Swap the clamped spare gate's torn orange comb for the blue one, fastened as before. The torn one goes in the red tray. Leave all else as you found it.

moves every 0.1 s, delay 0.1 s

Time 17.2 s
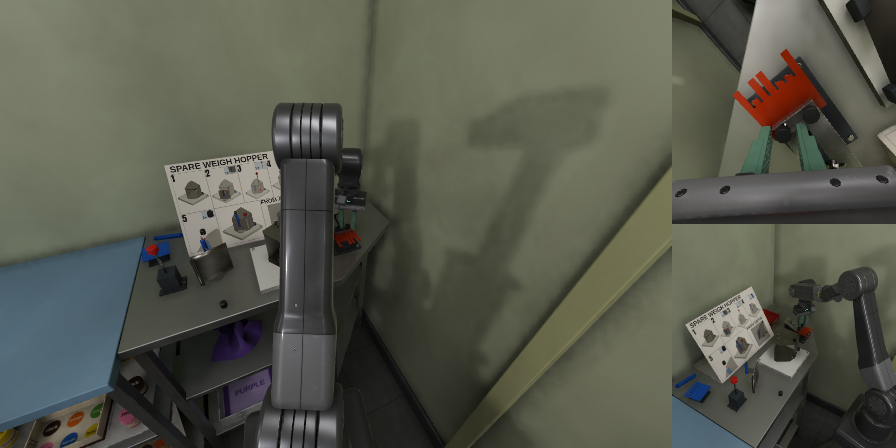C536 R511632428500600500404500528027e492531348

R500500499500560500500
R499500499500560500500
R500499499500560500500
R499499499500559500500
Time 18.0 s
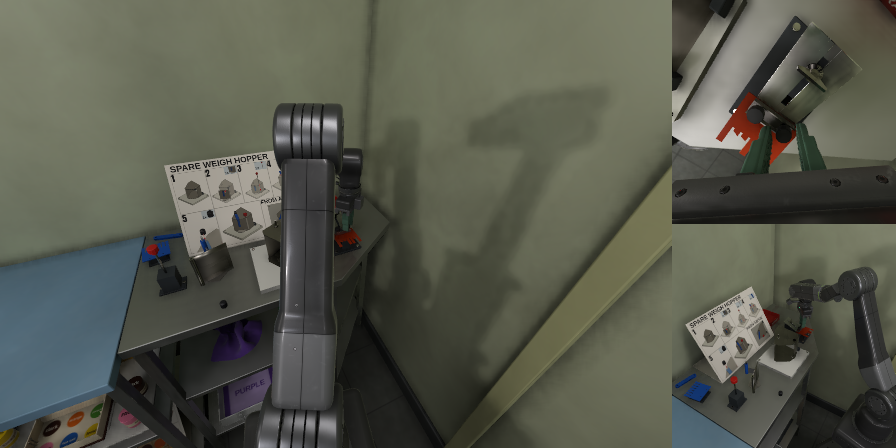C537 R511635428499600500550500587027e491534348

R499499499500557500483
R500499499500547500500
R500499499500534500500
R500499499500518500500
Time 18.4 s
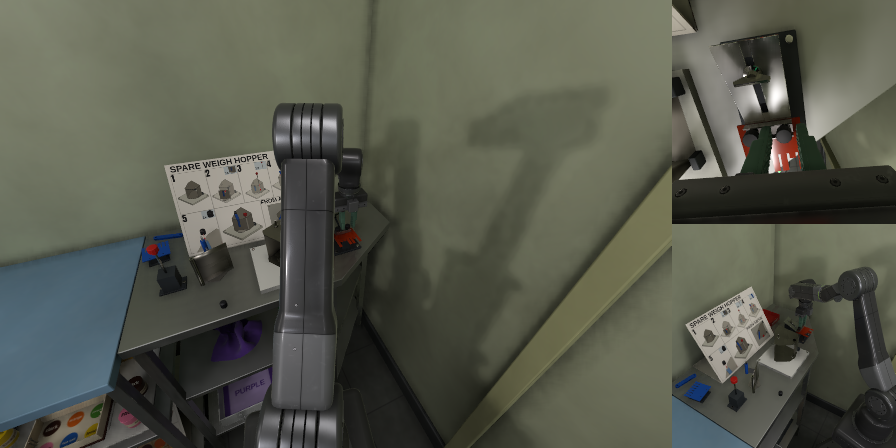C537 R511635428500600500596500528018e491534348

hold
hold
R499499499500500500493
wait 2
R500499499500488500500
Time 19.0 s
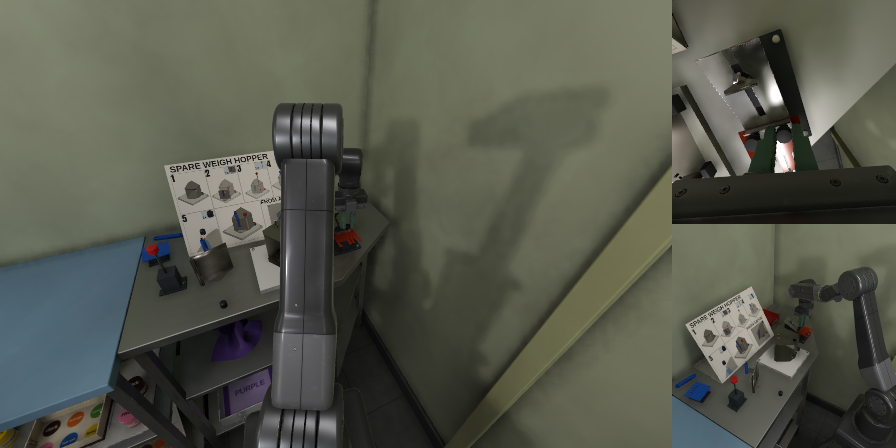C537 R511635428500600500598500518017e491533348

R500499499500473500500
R500499499500458500500
R500499499500447500500
R500499499501442500500
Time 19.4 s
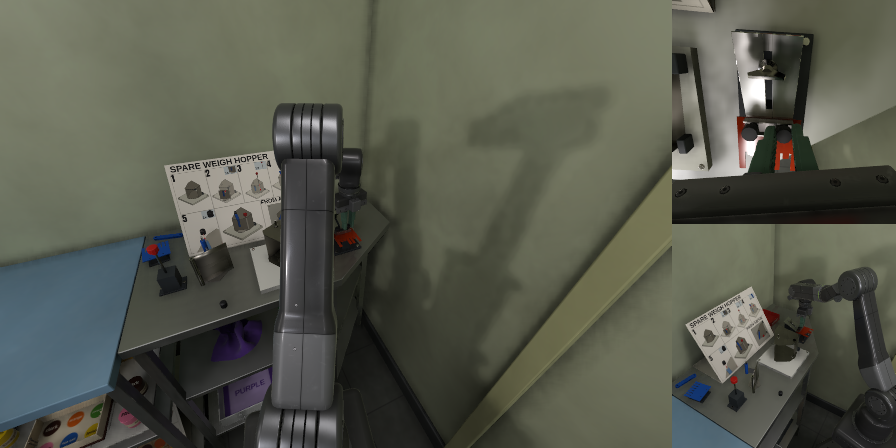C536 R511632428500600500579501562017e492531348

R500499499501441500500
R500499499501440500500
R500499499501440499500
R500499499501440499500
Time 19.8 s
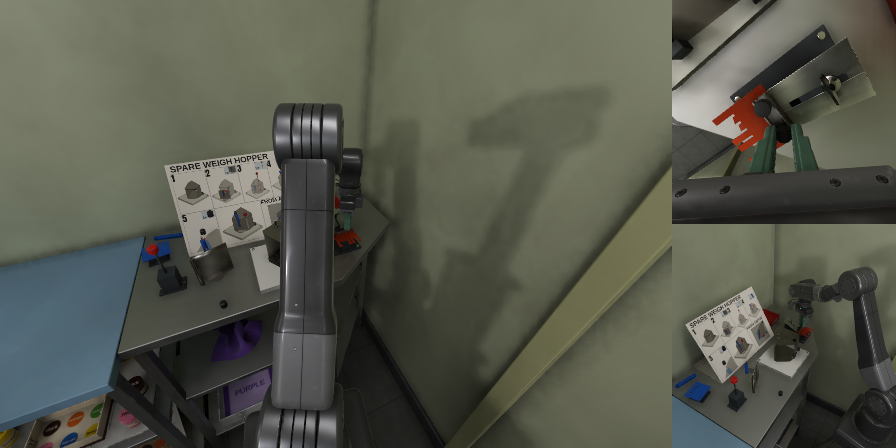C536 R511632428499600500501500600017e492531348

R500499499500440500500
R500499499500441500500
R500499499501441500500
R500499499501440500500
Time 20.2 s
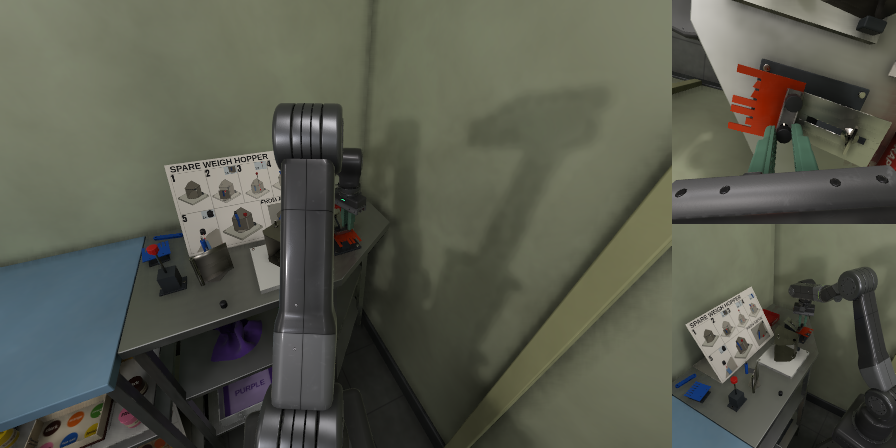C536 R511632428500600500423500563017e492531348

R500499499500440500500
R500499499500441500500
R499499499501441500500
R499499499501440500500
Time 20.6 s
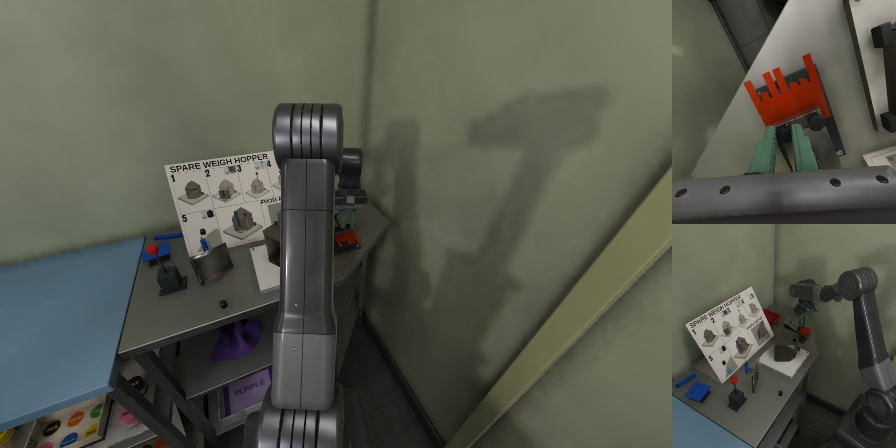C536 R511632428500600500402500479017e492531348

R499499499500440500500
R500499499500440500500
R500499499500440500500
R499499499500440500500
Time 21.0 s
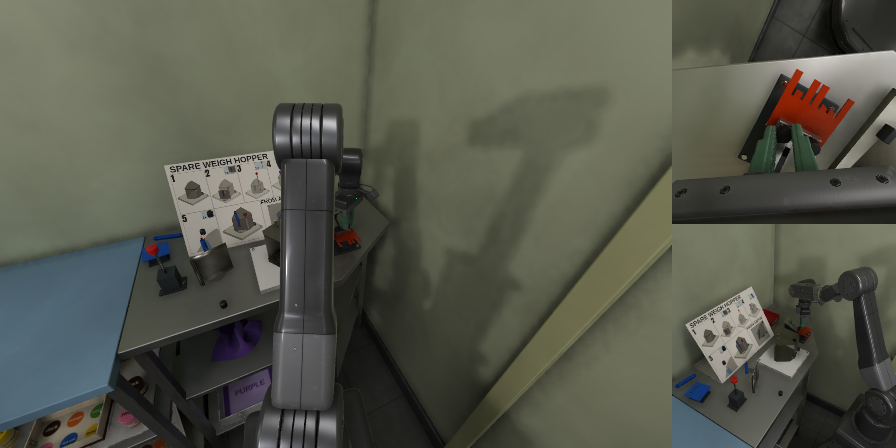C537 R511635428500600500455500411017e491533348

R499499499501441500500
R499499499501441500500
R499499499501440500500
R499499499501440500500
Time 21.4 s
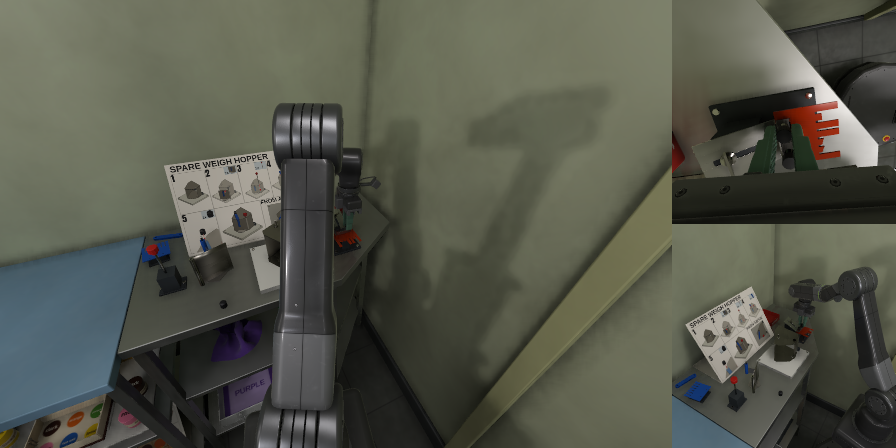C536 R511632428500600500542500409017e492531348

R499499499501442500510
R499499499501453500500
R499499499500467500500
R499499499500482500500
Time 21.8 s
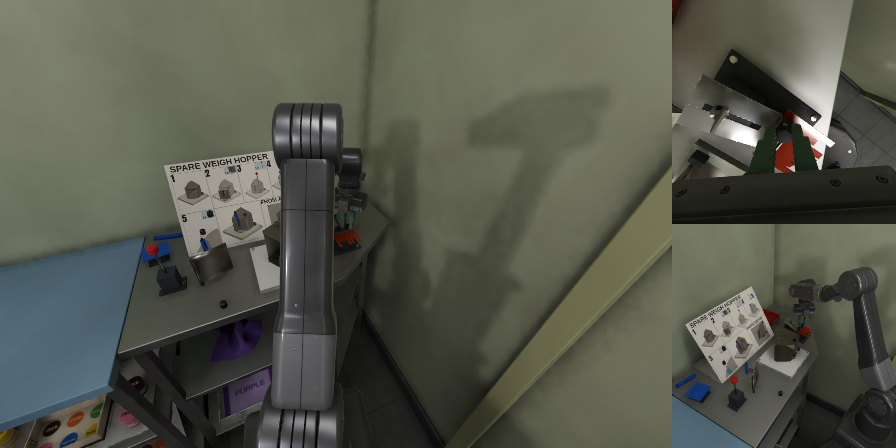C536 R511632428500600500593500464017e492531348

hold
hold
hold
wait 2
R500499499500512500500
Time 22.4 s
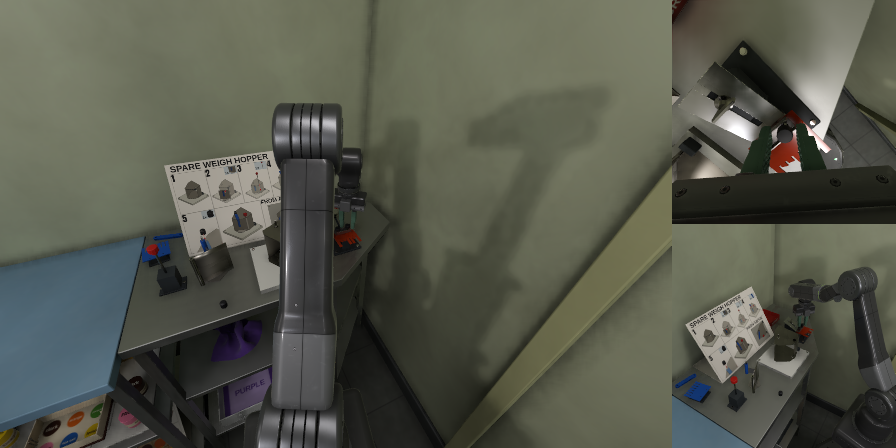C536 R511632428500600500597500474027e492531348

R500499499500526500500
R500499499500542500500
R500499499500553500500
R500499499500558500500
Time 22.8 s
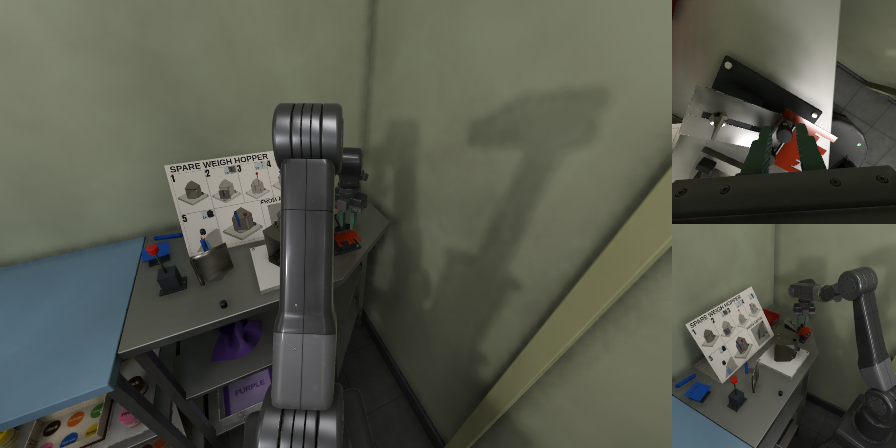C536 R511632428500600500581500441027e492531348

R500499499500560500500
R500499499500560500500
R500499499500560500500
R499500498500559500500
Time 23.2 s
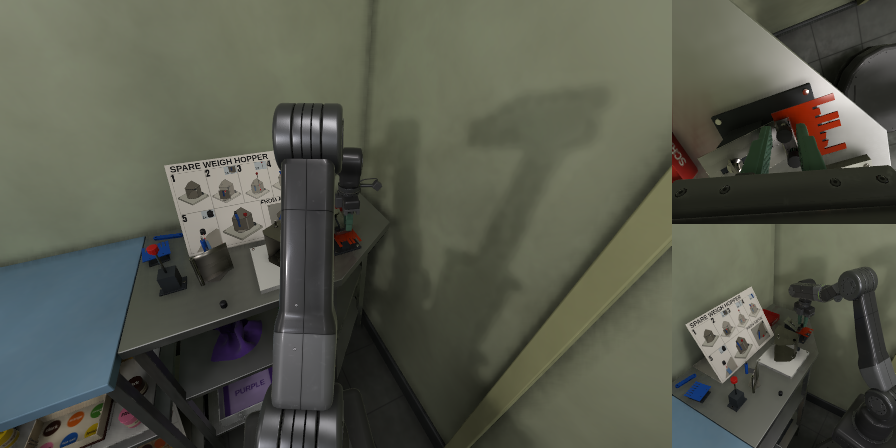C536 R511632428500600500505500400027e492531348

R499500498500559500500
R500499499500560500500
R500499499500560500500
R500499499500559500500
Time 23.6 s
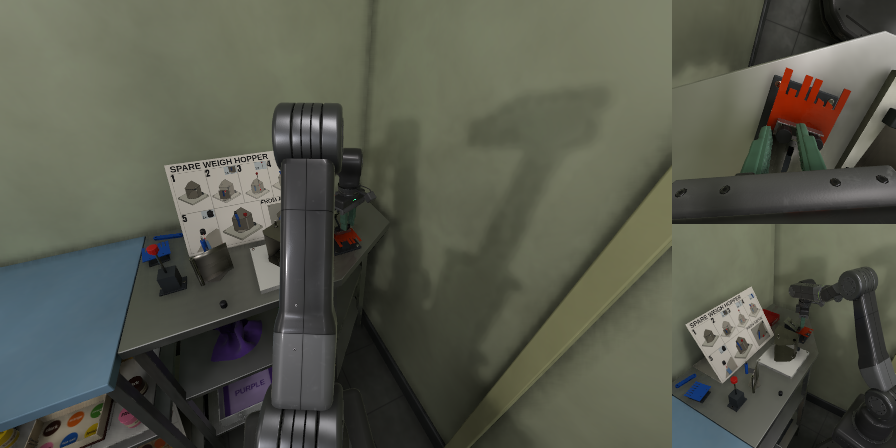C537 R511634428500600500425500434027e491533347

R499499499500559500500
R500500499500560501500
R500500499500560501500
R500499499499560500500
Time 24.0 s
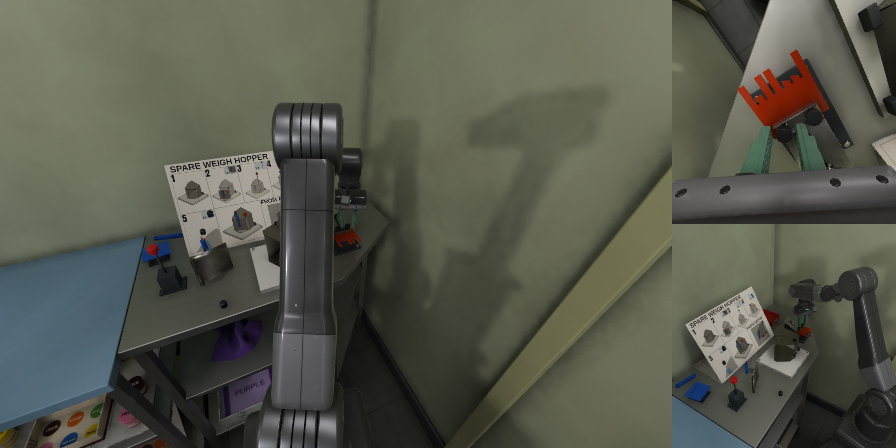C537 R511635428500600500402500518027e491533347

R499499499499559500500
R499499499500559500500
R500499499501560500500
R500499499500560500500
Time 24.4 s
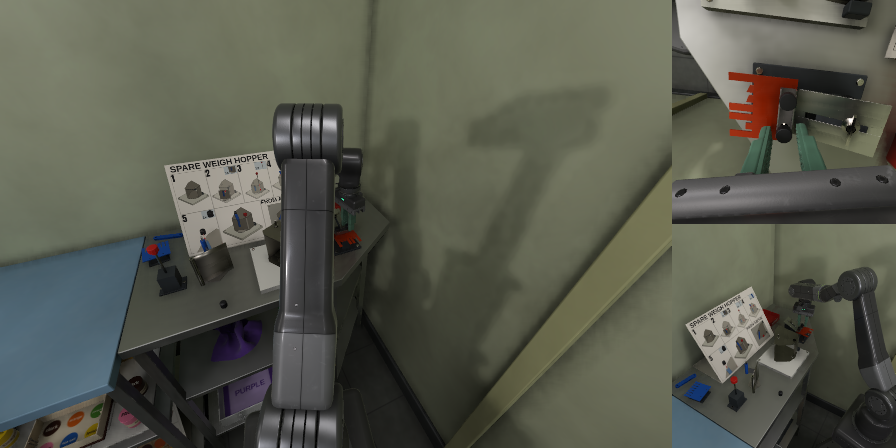C536 R511632428500600499452500588027e492531348

R500500499500560500500
R500500499500560500500
R500499498500559500500
R500499498500559500500
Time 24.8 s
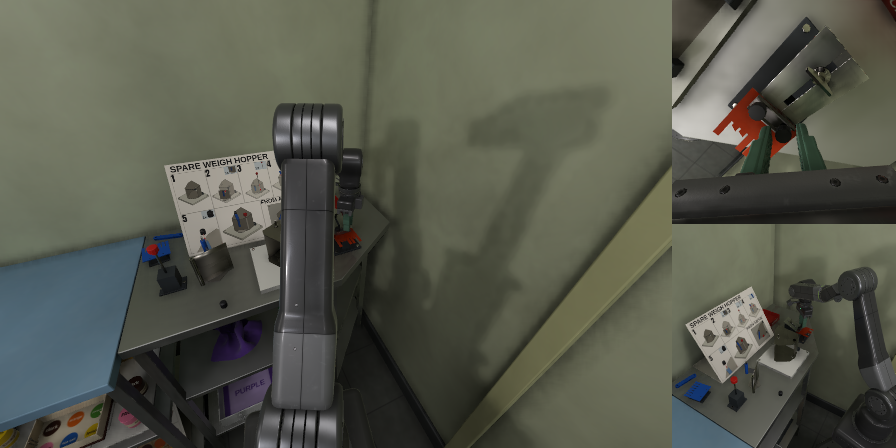C536 R512632428500600500539500592027e492531348

R499499499500557500484
R499499499500547500500
R500499499500534500500
R500499499500518500500
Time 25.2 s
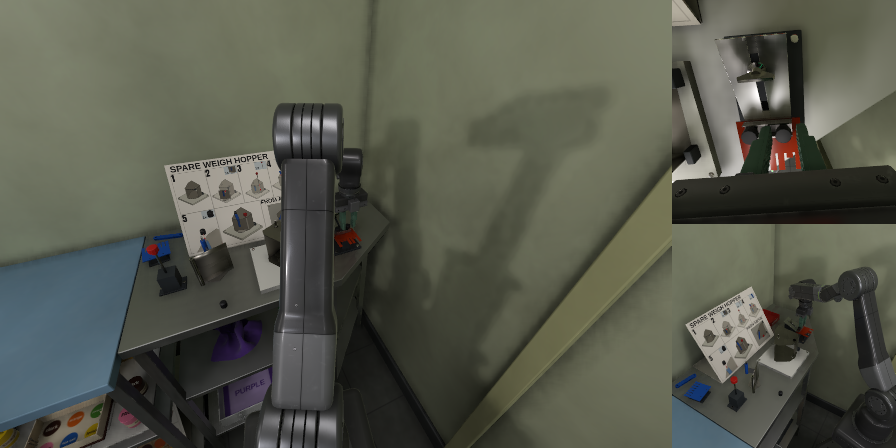C537 R511635428500600500594500534027e491534348

hold
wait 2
R500499499500500499493
hold
hold
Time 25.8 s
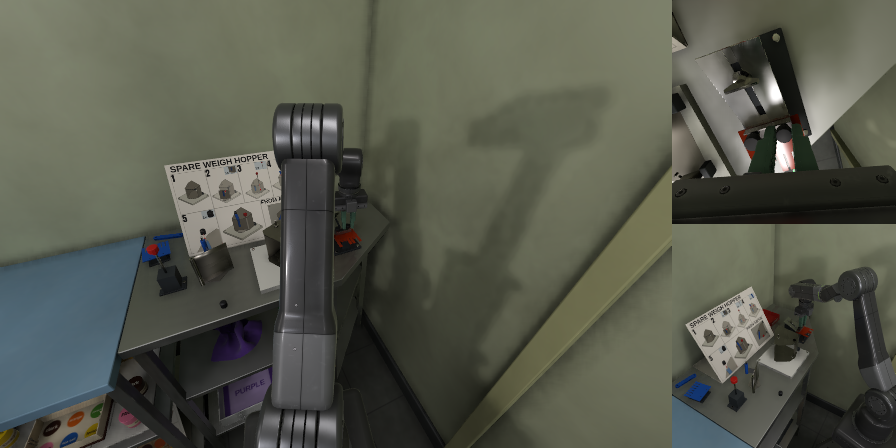C537 R511635428500600499598500518017e491534348

R501499499501488500500
R501499499501474500500
R500499499500458500500
R500499499500446500500
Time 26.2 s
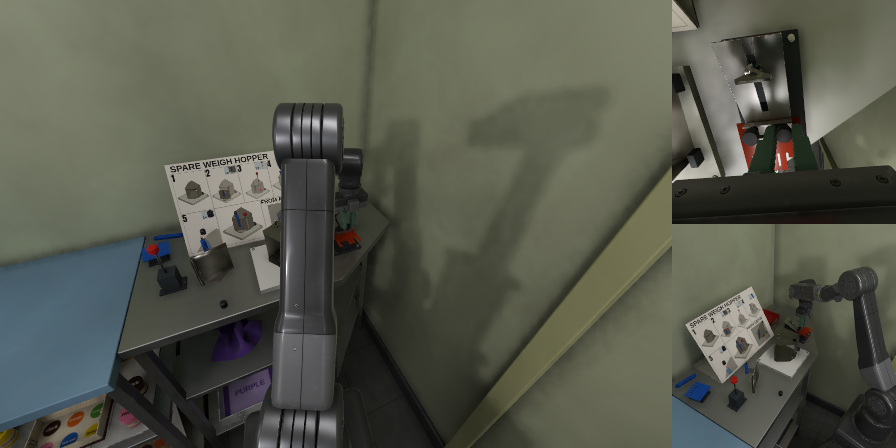C536 R512632428499600500590501544017e493531348

R500499499501441500500
R500499499501441500500
R500499499501441499500
R500499499500440499500
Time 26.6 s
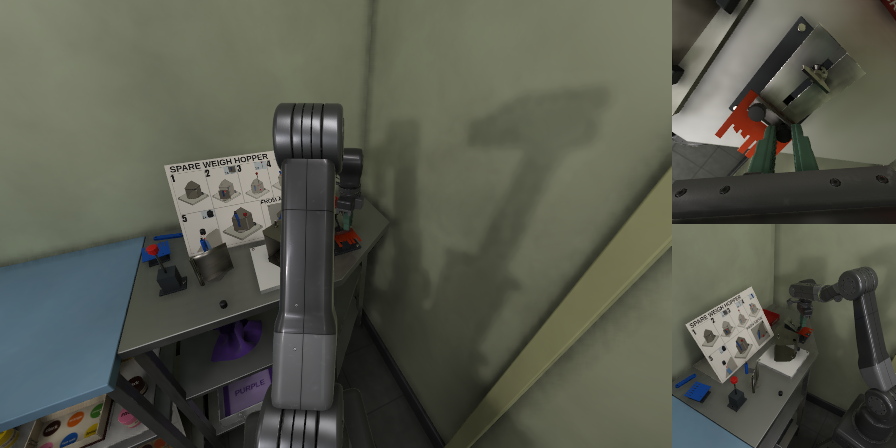C536 R512632428499600500524500597017e492531348

R500499499500440500500
R500499499500440500500
R500499498500441500500
R500499498501441500500
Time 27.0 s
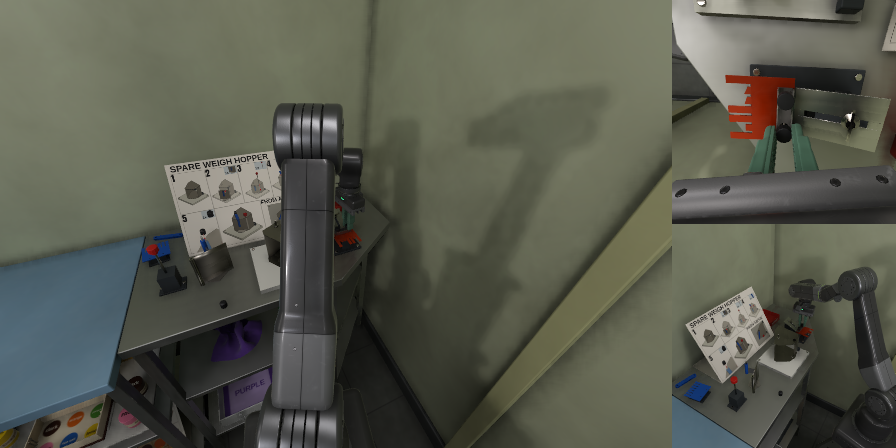C536 R512632428500600500438500579017e492531348

R500499498501440500500
R500499498500440500500
R500499498500440500500
R500499498500440500500
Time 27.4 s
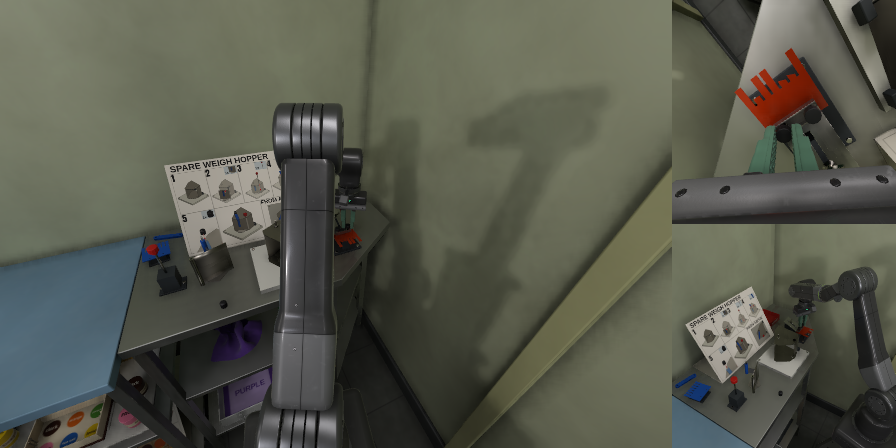C536 R512632428499600500400499501017e492531348

R501499498500441499500
R501499498500441499500
R501499498500440499500
R501499498500440499500
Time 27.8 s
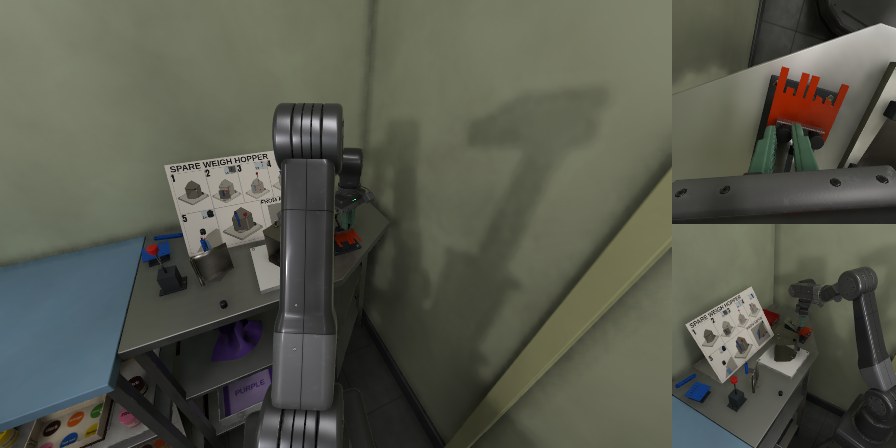C536 R511632428499600500437499423017e493531348

R501499498501440500500
R501499498501441500500
R501499499501441499500
R501499499501440499500
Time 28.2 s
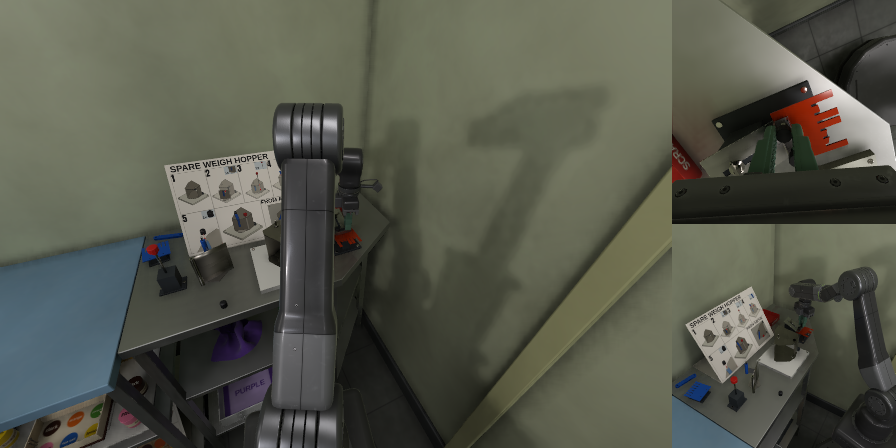C536 R511632428499600500521500402017e493531348

R501499499501440499500
R501499499501442499510
R501499499501453500500
R501499499500467500500
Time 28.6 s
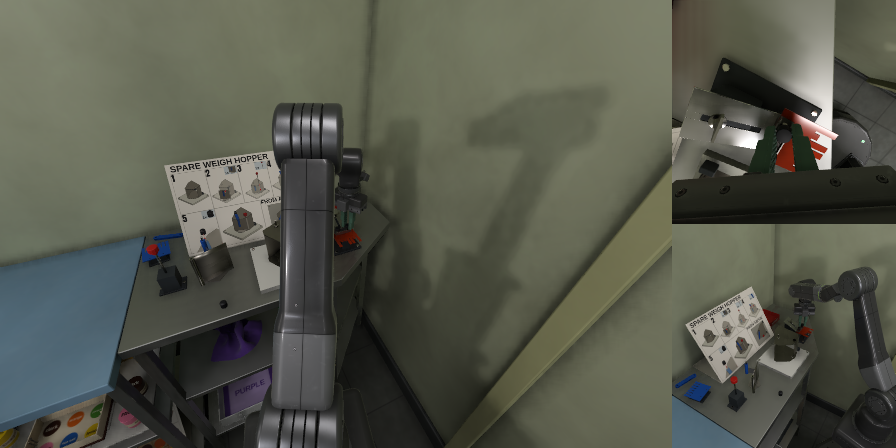C536 R511632428500600500588500453018e492531348

R501499499500482500500
hold
hold
R499499499
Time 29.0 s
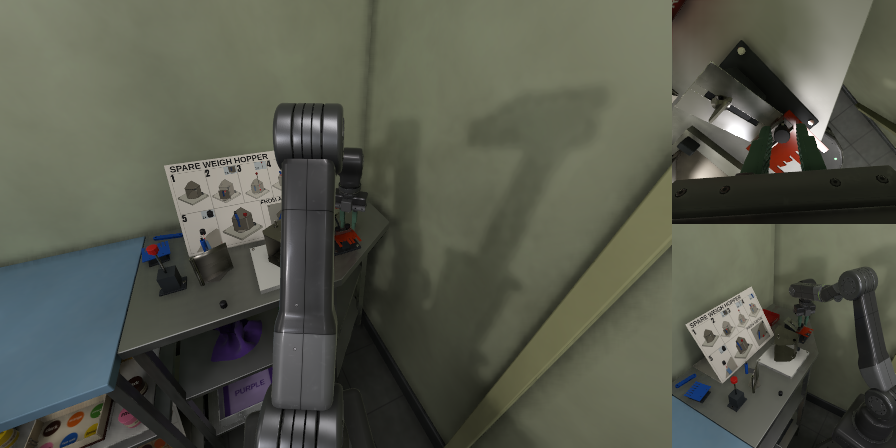C537 R511634427499600499596500474027e491534348

hold
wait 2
R500499499500512500500
R500499499500526500500
R500499499500542500500
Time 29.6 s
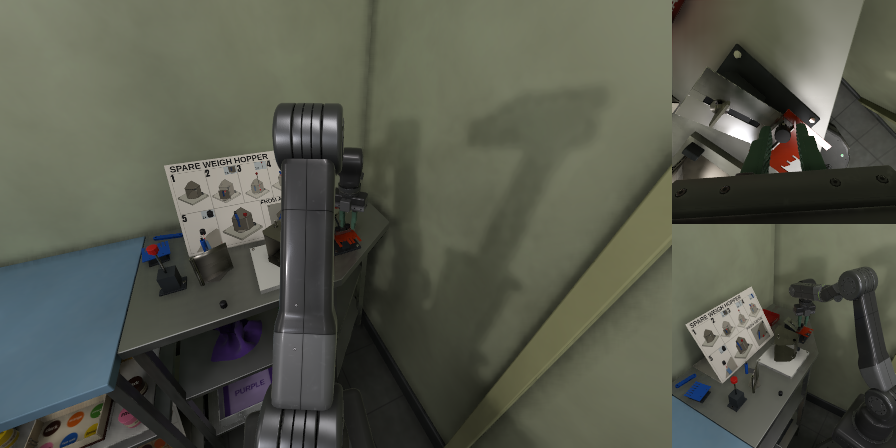C536 R512632428499600500592500462027e492531348

R499499499500553500500
R499499499500558499500
R499499499500560499500
R499500499500560500500
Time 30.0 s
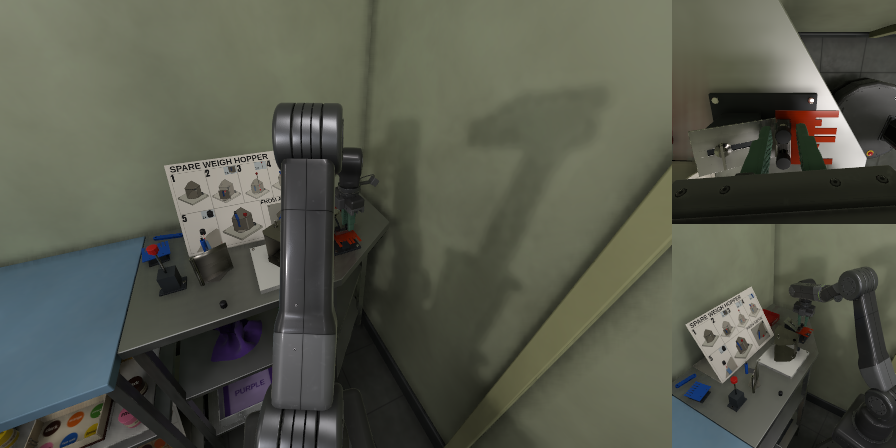C537 R511634428500600500537500407027e491533347

R500500499500560501500
R500499499500560500500
R500499499500559500500
R499499499500559500500
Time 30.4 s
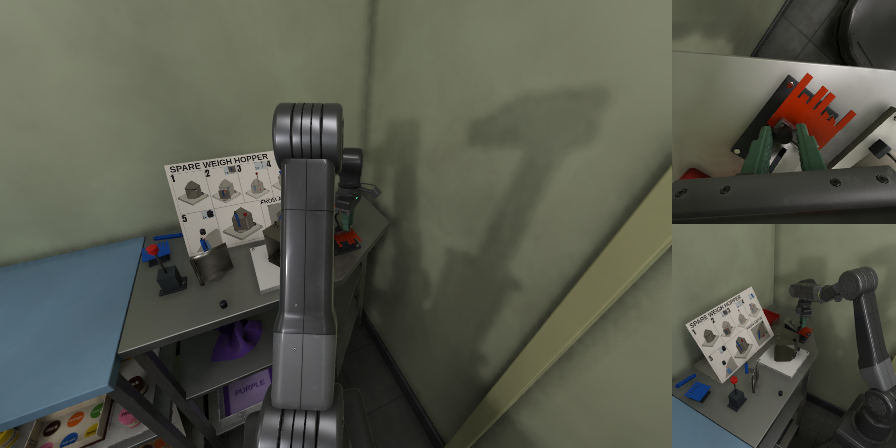C537 R511634428500600500450500413027e491533347

R500499499500560500500
R499499499500560500500
R499499499500559501500
R499499499500559501500
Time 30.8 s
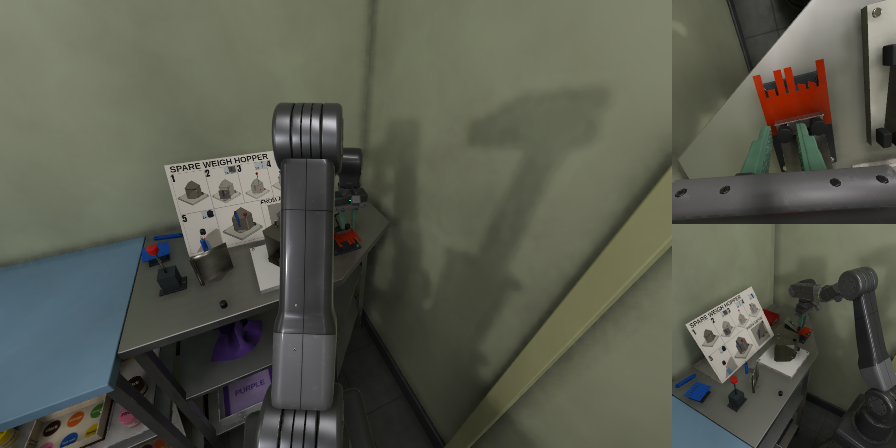C536 R511632428500600500401500484027e492531348

R500499499500560500500
R500499499499560500500
R499500499500560500500
R500500499500559500500
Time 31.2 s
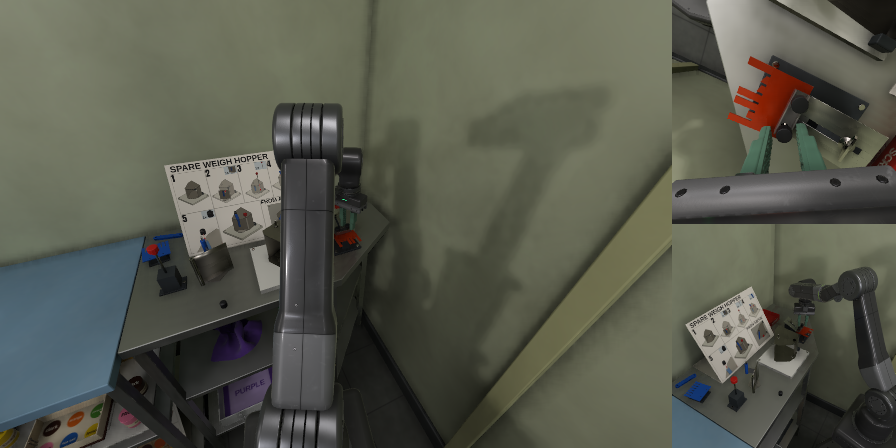C537 R511634428500600500426500568027e491533348

R500499499500559500500
R500499499500560500500
R499499499500560500500
R499499499500560500500
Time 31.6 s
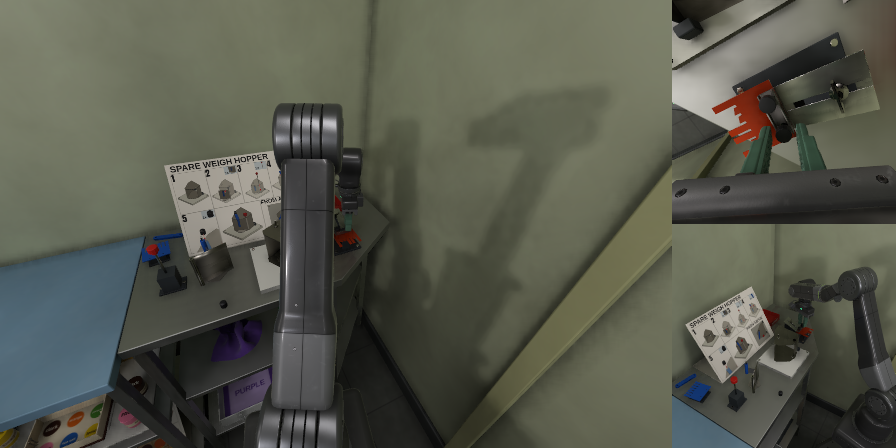C536 R512632428500600500507500600027e492531348

R499499499500559500500
R499499499500559500500
R500499499501558500483
R500499499501547500500
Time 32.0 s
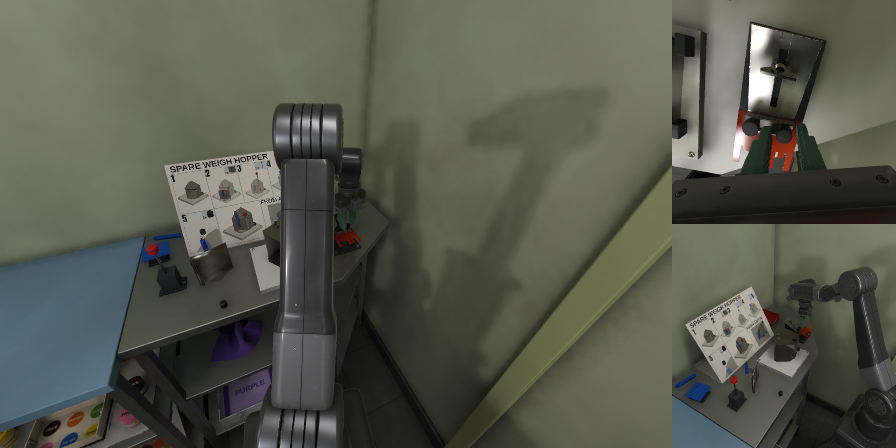C536 R511632428500600499582501558027e492531348

R500499499500533500500
R500499499500518500500
hold
hold
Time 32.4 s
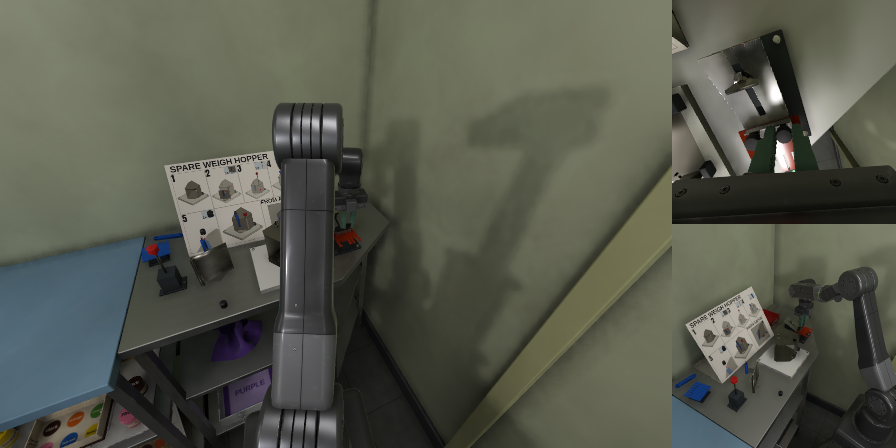C536 R511632428500600500598500519017e492531348

hold
R500499499500500500493
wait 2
R500499499500488500500
R500499499500473500500
R500499499500458500500
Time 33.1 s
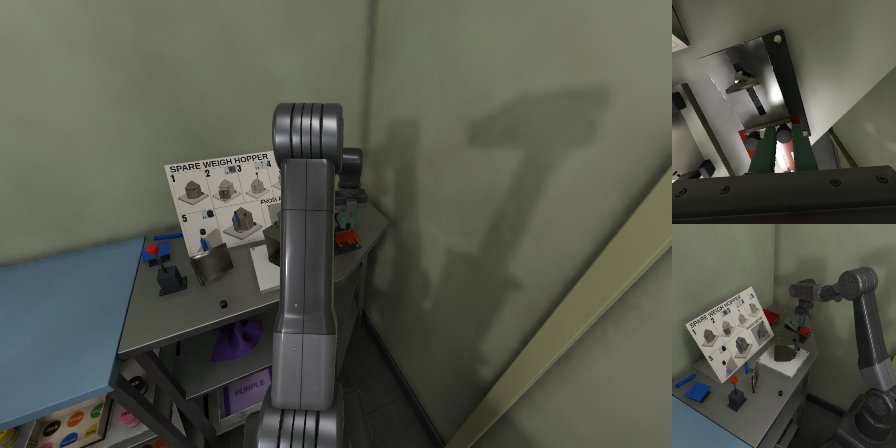C536 R511632428500600500597500526017e492531348

R500499499500447500500
R500499499500442500500
R500499499500441500500
R500499499501440500500
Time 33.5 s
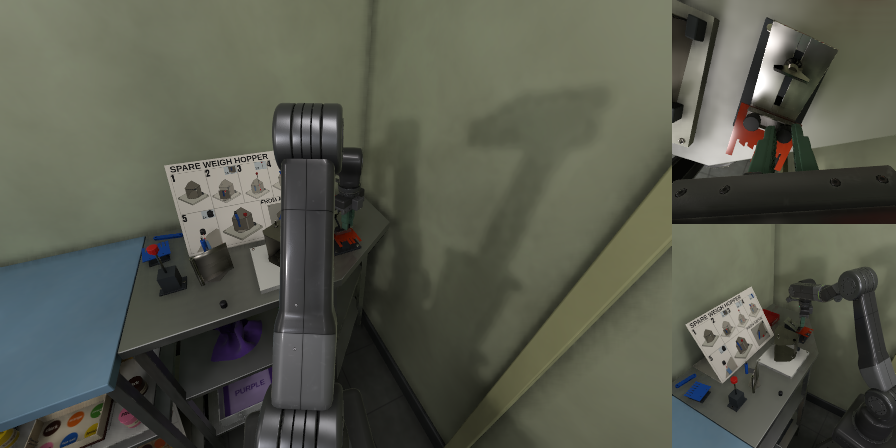C536 R511632428499600500554501584017e492531348

R500499499501440500500
R500499499501440500500
R500499499501440500500
R500499499501441500500
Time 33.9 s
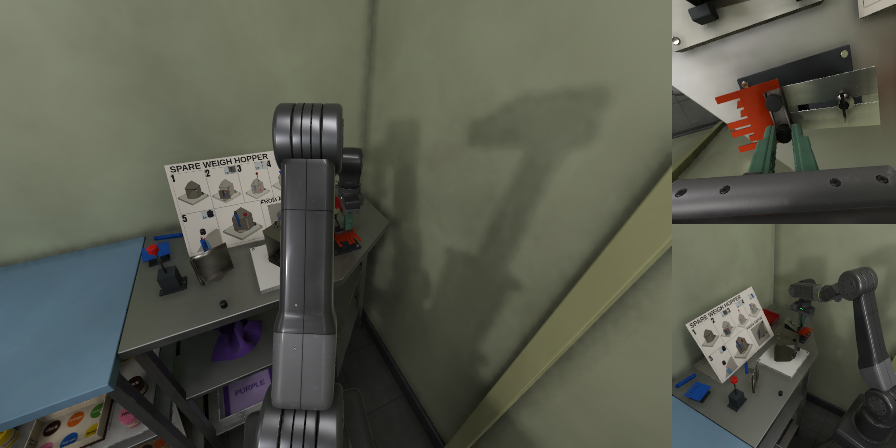C536 R511632428499600499468500595017e492531348

R500499500501441500500
R500499500501440500500
R500499500501440500500
R500499500501440500500
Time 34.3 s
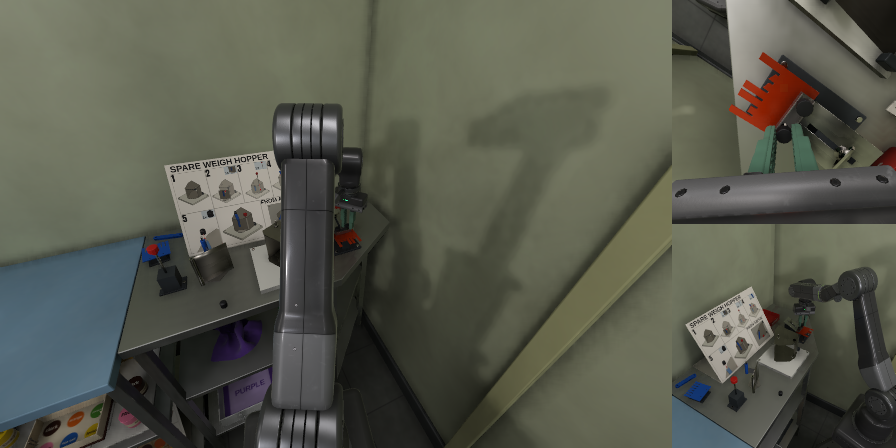C537 R511634428500600499406500535017e491534348

R500499500501441500500
R500499500501441500500
R500499500501440500500
R499499500501440500500
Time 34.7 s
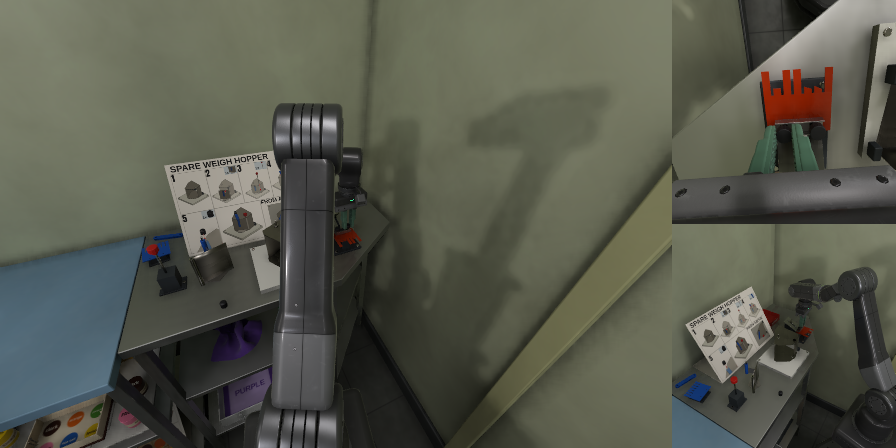C537 R511634428500600499414500448017e491534348

R499499500501440500500
R499499499501440500500
R499499499501441500500
R499499499501441500500
